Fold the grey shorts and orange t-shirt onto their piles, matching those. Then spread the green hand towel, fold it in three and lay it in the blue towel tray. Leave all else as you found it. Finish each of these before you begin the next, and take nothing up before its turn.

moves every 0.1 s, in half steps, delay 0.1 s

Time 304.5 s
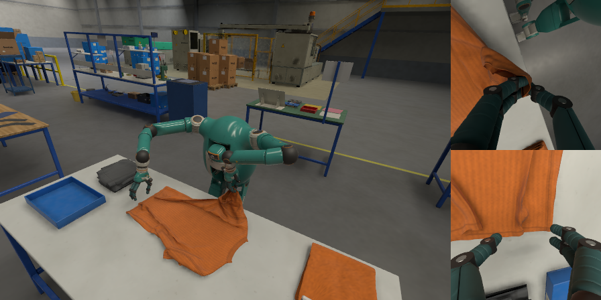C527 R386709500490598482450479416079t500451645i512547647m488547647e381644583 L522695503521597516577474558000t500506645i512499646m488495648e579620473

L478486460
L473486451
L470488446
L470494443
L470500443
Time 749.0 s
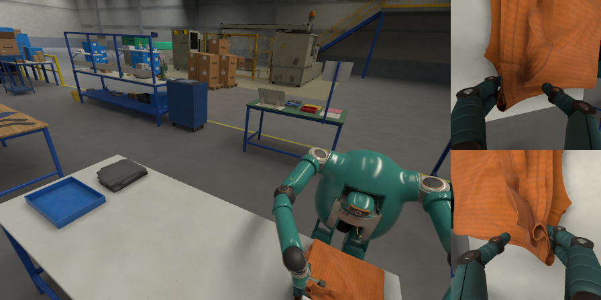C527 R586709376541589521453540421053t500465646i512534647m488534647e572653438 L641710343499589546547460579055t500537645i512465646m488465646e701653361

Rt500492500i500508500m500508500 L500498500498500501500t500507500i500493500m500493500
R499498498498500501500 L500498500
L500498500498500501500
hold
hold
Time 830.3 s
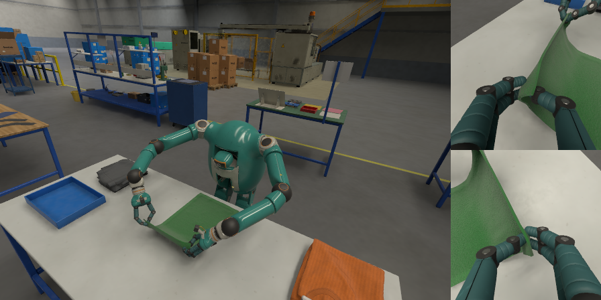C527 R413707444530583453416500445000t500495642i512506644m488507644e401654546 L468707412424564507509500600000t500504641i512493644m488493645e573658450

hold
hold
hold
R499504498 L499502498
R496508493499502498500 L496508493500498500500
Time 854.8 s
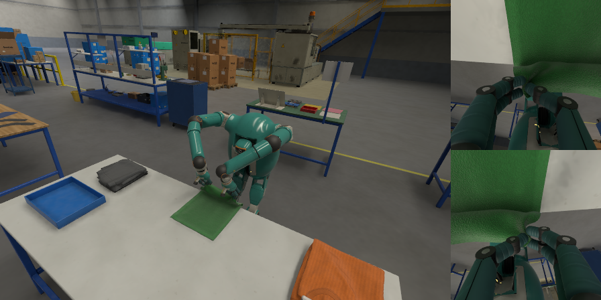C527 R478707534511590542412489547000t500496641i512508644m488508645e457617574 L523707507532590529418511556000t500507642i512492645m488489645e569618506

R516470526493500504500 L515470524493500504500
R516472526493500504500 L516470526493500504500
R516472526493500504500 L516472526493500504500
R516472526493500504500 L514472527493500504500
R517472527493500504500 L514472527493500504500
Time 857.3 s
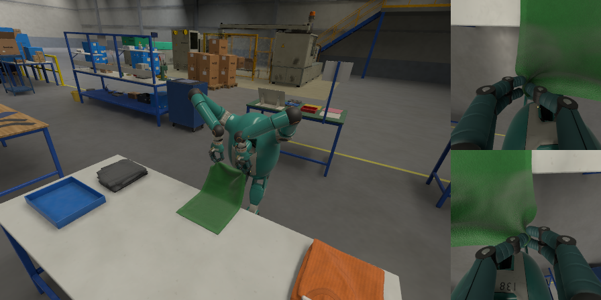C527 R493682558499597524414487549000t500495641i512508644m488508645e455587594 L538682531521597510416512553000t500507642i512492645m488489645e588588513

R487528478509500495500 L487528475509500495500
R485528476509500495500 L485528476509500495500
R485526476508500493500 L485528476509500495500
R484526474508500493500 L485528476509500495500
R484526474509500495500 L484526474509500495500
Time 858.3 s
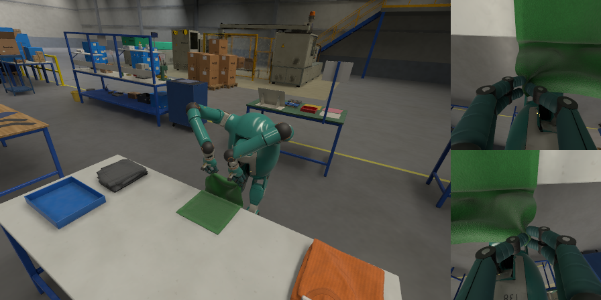C527 R485697545510591539413489547000t500495641i512508644m488508645e453607580 L530697518531591527417512555000t500507642i512492645m488489645e576608506

R485526476507500496500 L487528475507500496500
R485528476507500496500e513534476 L485528476507500496500
R485528476507500496500 L485528476507500496500
R485528476507500496500 L487528478507500496500
R485530476507500496500 L487528478507500496500
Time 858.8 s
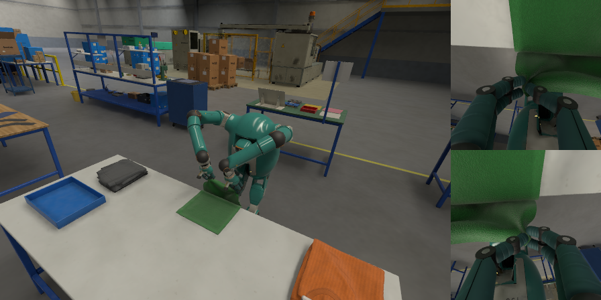C527 R481704538513588546412489547000t500496641i512508644m488508645e456617574 L526704511534588533418511556000t500507642i512492645m488489645e569619506

R485528476507500496500 L487528475507500496500
R485528476507500496500 L487528475507500496500
R485528476507500496500 L487528478507500496500
R487526478505500497500 L488526479505500497500
R489522481505500497500t500519488 L489524481503500498500
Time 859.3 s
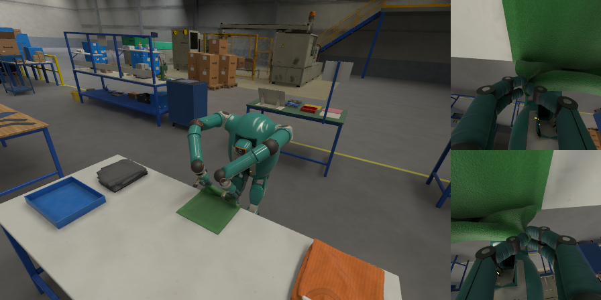C527 R477712532517584552412490546000t500496641i512508644m488508645e461631568 L522712505538584539418511556000t500507642i512492645m488489645e562632507

R492516486 L491518485503500498500
R494514490502500499500 L494512490
R496506493 L497506495
hold
hold
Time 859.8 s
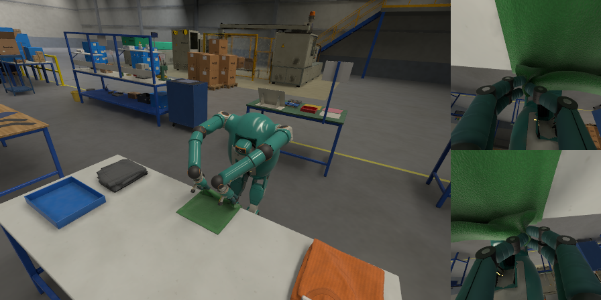C527 R475715529518583553412490546000t500496641i512508644m488508645e465636566 L520715502539583541418510557000t500507642i512492645m488489645e559637509

hold
L500500500502500499500
hold
R500504500 L501504502498500501500
R501506502497500502500 L501506502495500503500
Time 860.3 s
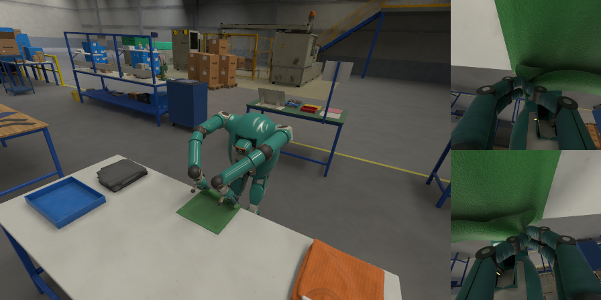C527 R475715529518583553412490546000t500496641i512508644m488508645e465637566 L520715502539583541418510557000t500507642i512492645m488489645e559637509

R502510503491500505500 L502510499492500507500
R501512502489500505500 L500512500491500508500e514476492
R501514502487500506500 L501514502489498509500e516474492
R501516502485500507500 L502516503489498509500
R501512502485500507500 L503512501490500511500
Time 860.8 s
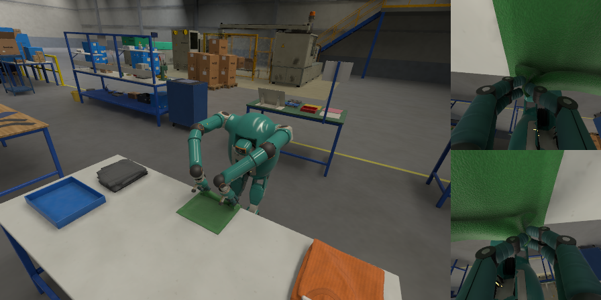C527 R476719529514589544412490547000t500496641i512508644m488508645e460631569 L521719502532588534417510555000t500507642i512492645m488489645e563632507

R502516503488502503500 L502514503491500508500
R501510502490502503500 L501510502491498508500
R501506502494500501500e498486504 L501508502494500506500
hold
R500502500498500501500
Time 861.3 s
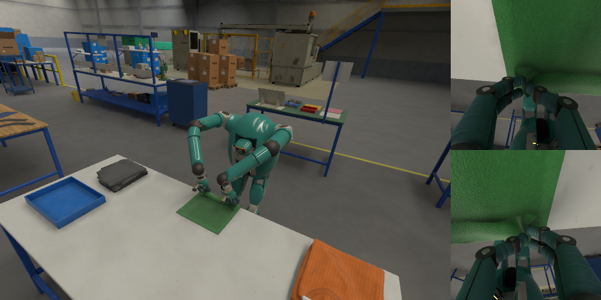C527 R476721530512592537413492548000t500495641i512508644m488508645e458628571 L521721503527592528417508555000t500507642i512492645m488489645e566629506

hold
R500500500
hold
hold
L498500501498498501500
L498502501
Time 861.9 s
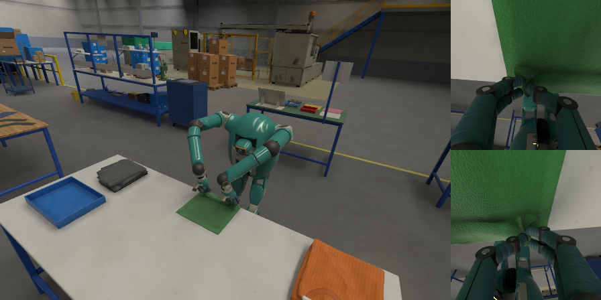C527 R476722530511592537413492548000t500495641i512508644m488508645e458628571 L521722503527592528416508554000t500507642i512492645m488489645e566629506

R500502500 L498502501
L500504500
R501502502 L500504500
R501502502 L501504502
hold
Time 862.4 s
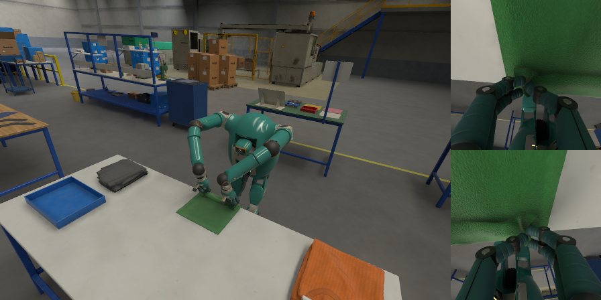C527 R476722530511592537413491548000t500495641i512508644m488508645e458628571 L521722503527592528416508554000t500507642i512492645m488489645e566629506

R500502500 L501502502
R500504500 L500504500
L502504499
R501502502 L501504502
hold
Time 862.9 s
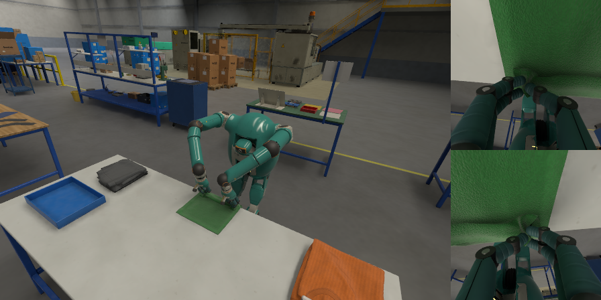C527 R476723530511592537413492548000t500495641i512508644m488508645e458629570 L521723503527592528416508554000t500507642i512492645m488489645e566630505

hold
hold
R500506500 L502506499
R500516500499500498500 L502514499
R501518502 L502516499
R501510502 L500510500
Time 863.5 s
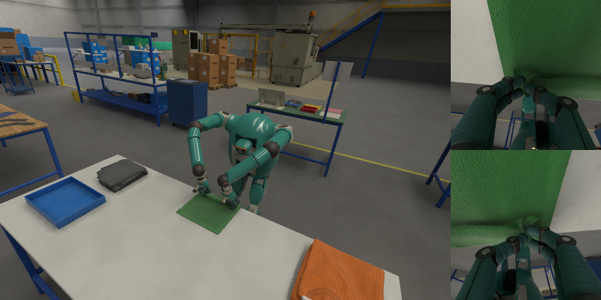C527 R476725530512592537413492548000t500496641i512508644m488508645e458630571 L522725503527592528416508554000t500507642i512492645m488489645e566631505

R500504500 L500502500
hold
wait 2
R499502498 L501502497
R497502495 L499502494
R496502493 L495502491
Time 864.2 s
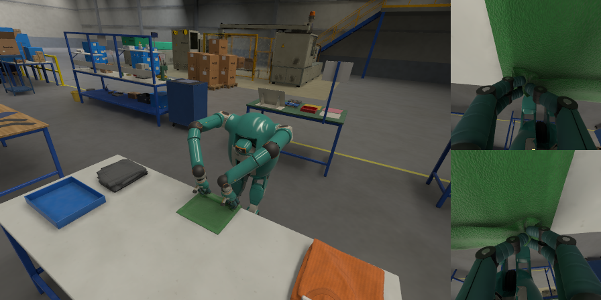C527 R476726530512592537413492548000t500496641i512508644m488508645e458631570 L522726503527592528416508554000t500507642i512492645m488489645e566632505

R495502491 L494504490
R492502491 L497504490
R492502491 L497504490
R495504491 L495506489
R495504491 L495506491
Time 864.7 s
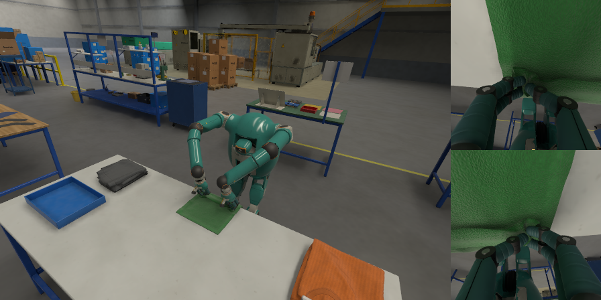C527 R475726528512592537413492548000t500496641i512508644m488508645e459633570 L520726501527592528416508554000t500507642i512492645m488489645e565634506

R495502491 L495506491
R494504490 L495506489
R494504490 L495506489
R494504490 L495506489
R495506491 L495506489
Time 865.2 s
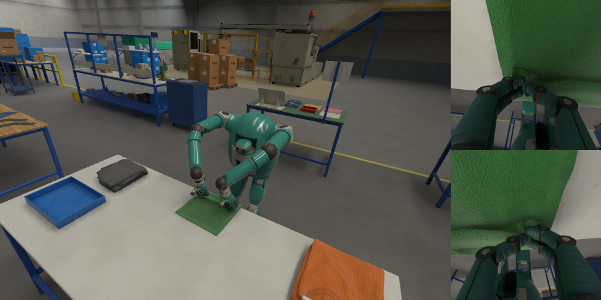C527 R473726526512592537413492548000t500496641i512508644m488508645e461635569 L519726499527592528416508554000t500507642i512492645m488489645e563636507

R495506491 L494506490
R492504491 L494506490
R492504491i500481491 L495506489
R493506492 L497506490
hold
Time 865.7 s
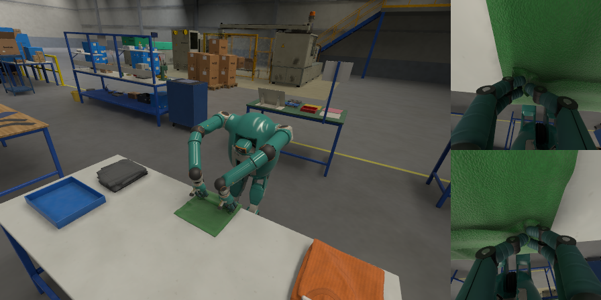C527 R472727524512592537413492548000t500496641i512508644m488508645e462637568 L517726496527592528416508554000t500507642i512492645m488489645e562638508

hold
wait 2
R498504497498502501500
R496504493 L498504497500502500500
R494504490 L497504495
R494504490 L497504495
